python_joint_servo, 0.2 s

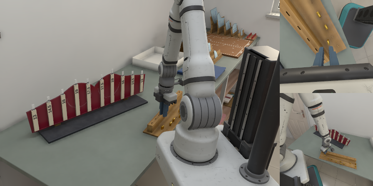R joints 93 27 137 1 16 -114, 43 -355 94, 0 -1 -100, -35 94 -1, 13. Torso joints 532. Base. Camera 461 682 768, -25 -85 -46, -97 26 4
arm.servo_j([1.620, 0.469, 2.389, 0.011, 0.278, -1.992])
arm.gripper.move(0.013)
torso.move(0.532)
base.move(0.000, 0.000, 0.000)

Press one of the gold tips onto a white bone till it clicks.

arm.servo_j([1.621, 0.470, 2.387, 0.010, 0.282, -1.991])
